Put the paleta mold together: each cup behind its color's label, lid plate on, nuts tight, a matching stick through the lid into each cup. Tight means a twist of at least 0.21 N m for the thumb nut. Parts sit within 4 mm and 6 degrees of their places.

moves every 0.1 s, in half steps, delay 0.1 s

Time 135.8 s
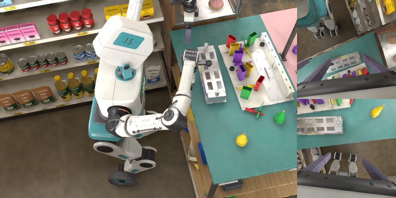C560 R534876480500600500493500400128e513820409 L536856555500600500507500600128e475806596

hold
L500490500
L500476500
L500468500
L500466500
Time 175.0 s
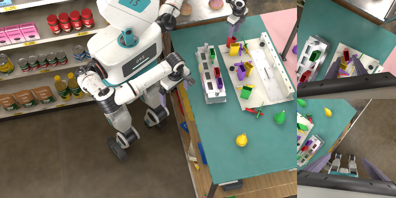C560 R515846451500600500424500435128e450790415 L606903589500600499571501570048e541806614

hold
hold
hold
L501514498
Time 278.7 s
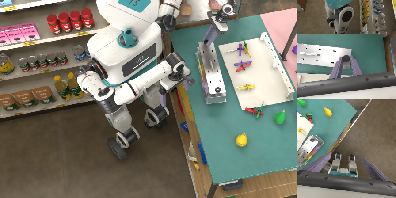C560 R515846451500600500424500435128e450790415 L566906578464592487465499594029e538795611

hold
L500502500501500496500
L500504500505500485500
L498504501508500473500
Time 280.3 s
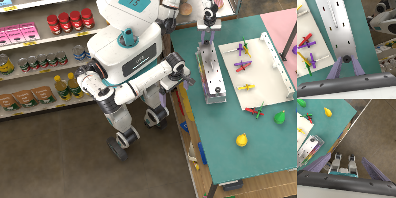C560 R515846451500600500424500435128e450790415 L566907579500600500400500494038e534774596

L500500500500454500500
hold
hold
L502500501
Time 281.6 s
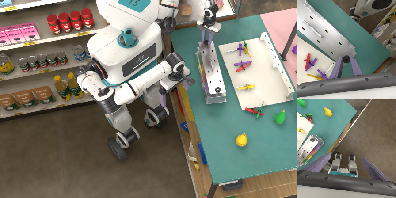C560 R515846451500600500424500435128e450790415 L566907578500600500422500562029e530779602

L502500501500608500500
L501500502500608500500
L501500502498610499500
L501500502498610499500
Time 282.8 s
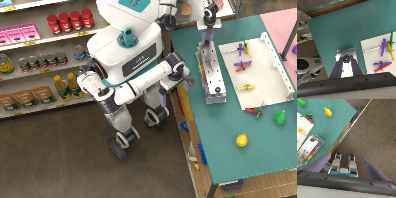C560 R515846451500600500424500435128e450790415 L566907578500600500600500497029e523789613

L501500502500608500500
L501500502500608500500e490514512
L501500502498608499500
L501500502498610499500
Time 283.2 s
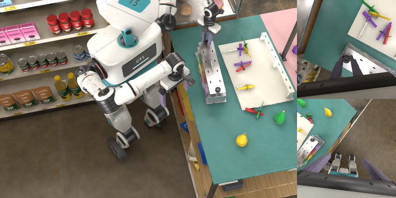C560 R515846451500600500424500435128e450790415 L566907578499600500565501424029e522792615

L501500502501610498500
L501500502501608498500
L501500502498590499500
L501500502500548500500
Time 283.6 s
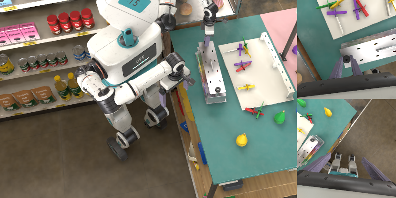C560 R515846451500600500424500435128e450790415 L566908578500600500488500401029e521794617

L502500501501514498500
hold
hold
L501500502500500500510
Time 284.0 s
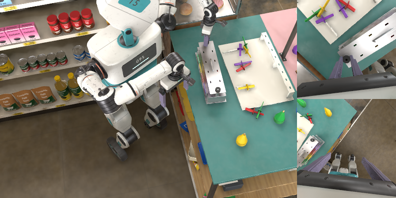C560 R515846451500600500424500435128e450790415 L566908578500600500466500406029e521794617

L501500502500498500509
hold
hold
hold
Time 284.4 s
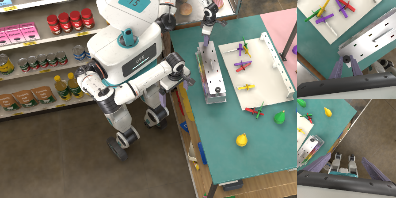C560 R515846451500600500424500435128e450790415 L566908578499600500467500406029e521795617

hold
hold
L499500498500500500500
L499500498500482500500
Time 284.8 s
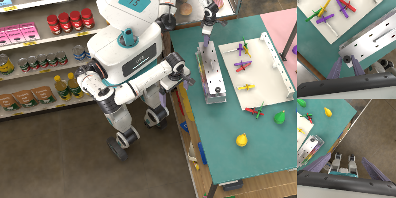C560 R515846451500600500424500435128e450790415 L566908579500600500467500406038e521794617

L500500500500440500500e500500500
L500500500500404500500
L500500500500392500500
L500500500500390500500
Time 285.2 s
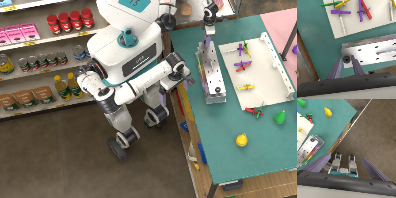C560 R515846451500600500424500435128e450790415 L566908579500600500518500402038e521794617

L500500500500390500500
L500500500500390500500e504494495
L500500500500390500500
L500500500500390500500
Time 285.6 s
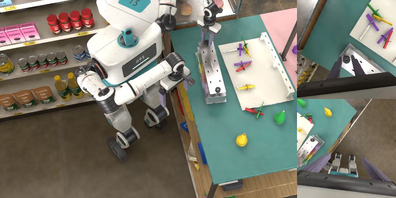C560 R515846451500600500424500435128e450790415 L566908579500600500585500448038e522792615

L500500500500390500500
L500500500500390500500
L500500500500390500500
L500500500499390502500e506492494
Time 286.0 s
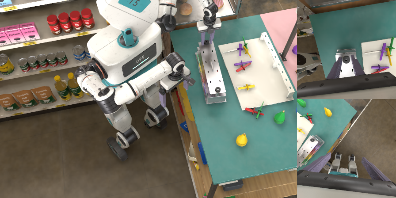C560 R515846451500600500424500435128e450790415 L566908579500600500596500529038e523789613

L500500500499388502500
L500500500500388500500
L500500500500390500500
L500500500500390500500
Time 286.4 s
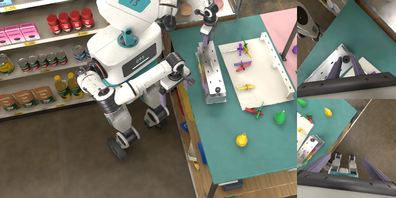C560 R515846451500600500424500435128e450790415 L566908579500600500541500591038e525786610

L500500500500390500500
L500500500500390500500e509486486
L500500500500390500500
L500500500500390500500
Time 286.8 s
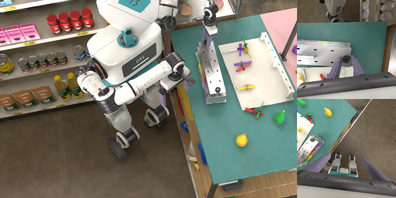C560 R515846451500600500424500435128e450790415 L566908579500600500459500591038e528782606

L500500500500390500500
L500500500500390500500
L500500500500390500500
L500500500498390499500
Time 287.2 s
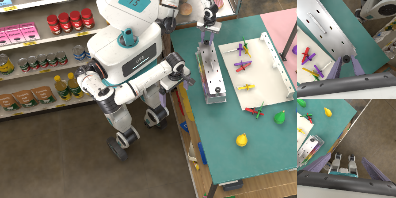C560 R515846451500600500424500435128e450790415 L566908579500600500404499530038e531778601

L500500500500390500500
L500500500500408500484
L501500498500452500500
L500500500500486500500
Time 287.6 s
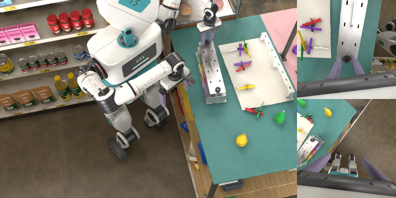C560 R515846451500600500424500435128e450790415 L566908579500600500409500458038e536773593

hold
hold
hold
L502500501500518500500
L502500501500562500500
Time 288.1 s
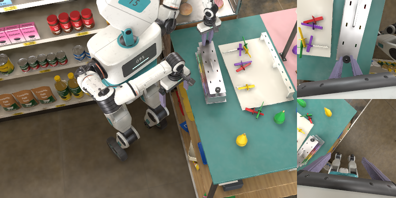C560 R515846451500600500424500435128e450790415 L566908578499600500410499456029e536773592

L502500501499598498500
L501500502498610499500
L501500502500612500500
L501500502501610498500
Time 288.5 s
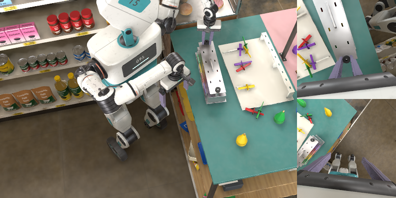C560 R515846451500600500424500435128e450790415 L566908578499600500402500518029e532777600

L501500502501610498500
L501500502500610500500
L501500502500610500500
L501500502501610498500
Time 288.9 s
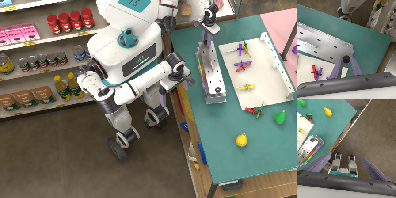C560 R515846451500600500424500435128e450790415 L566908578499600500448500585029e528782606

L501500502501610498500
L501500502500610500500
L501500502500610500500
L501500502498612499500
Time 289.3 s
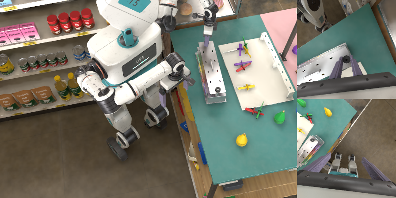C560 R515846451500600500424500435128e450790415 L566908578499600500529500596029e526786610

L501500502498612499500
L501500502501610498500
L501500502501610498500
L501500502500610500500
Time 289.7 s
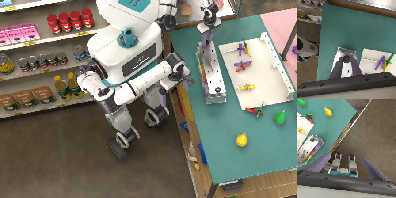C560 R515846451500600500424500435128e450790415 L566908578500600500591500541029e524789613

L501500502501610498500
L501500502501610498500
L501500502500610500500
L501500502500610500500e493514510
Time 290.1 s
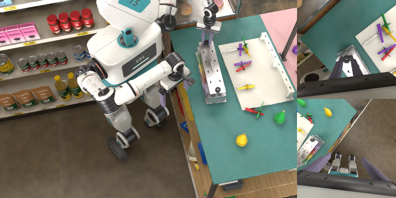C560 R515846451500600500424500435128e450790415 L566908578499600500591500459029e523791614

L501500502501612498500
L501500502501612498500
L501500502500610500500
L501500502500610500500
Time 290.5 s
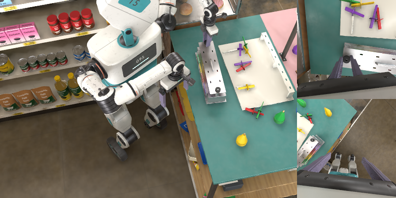C560 R515846451500600500424500435128e450790415 L566908578500600500530500405029e522793616

L501500502498592499500e491510508
L501500502498550499500
hold
hold
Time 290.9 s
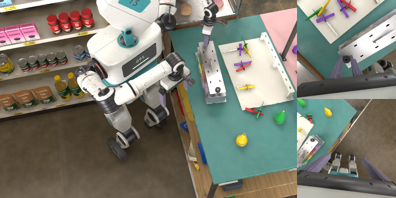C560 R515846451500600500424500435128e450790415 L566908578499600500467500405029e521795617

L501500502500498500510
L501500502501498498509
hold
hold
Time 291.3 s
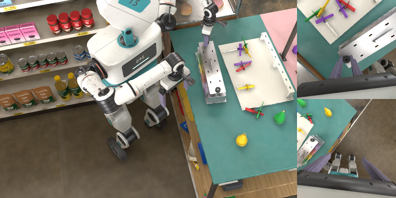C560 R515846451500600500424500435128e450790415 L566908578500600500466500406029e521795617

hold
hold
L499500498500498500500
L500500500500462500500
L500500500499418502500
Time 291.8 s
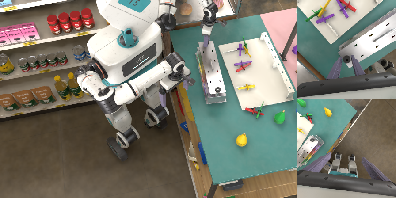C560 R515846451500600500424500435128e450790415 L566908579500600500468500405038e521795617

L500500500499396502500
L500500500500390500500e503494497
L500500500500390500500
L500500500500390500500
